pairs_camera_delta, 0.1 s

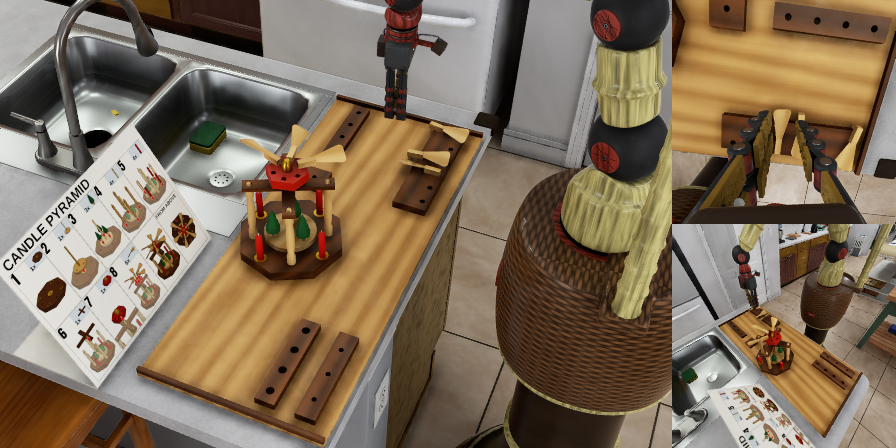R 132 -255 1961, 0 72 69, 25 -67 70, 26. Base. Camera 1385, 0 -71 -70

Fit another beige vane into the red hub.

position x=+33 y=-10 z=+43 rotation rx=+0.4 ry=+3.6 rz=+3.5
